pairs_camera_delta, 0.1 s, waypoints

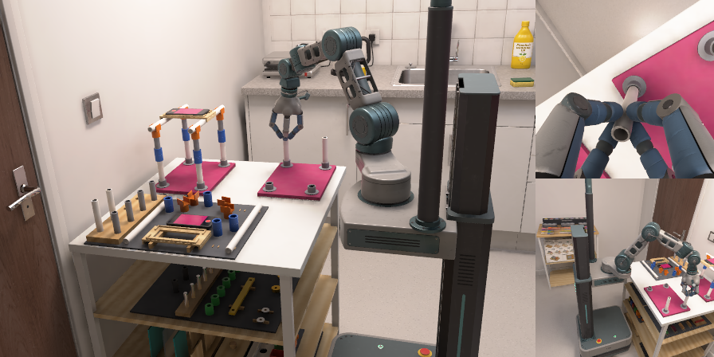R 67 -163 2071, -6 87 49, -6 49 -87, 13, tips 0 -16 156, 16 0 156, 0 16 156, -17 0 156. Base. Camera 1578, -6 -92 -38

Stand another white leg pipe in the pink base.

position x=+1 y=+14 z=+5 rotation rx=+1.1 ry=-0.4 rz=+1.0 grip=-13 thumb thumb_x=+0 thumb_y=+16 thumb_z=-9 index index_x=-27 index_y=+1 index_z=-17 middle middle_x=+0 middle_y=-27 middle_z=-17 ring ring_x=+26 ring_y=+1 ring_z=-16 | base forward=+0 left=+0 turn_left=+0.0
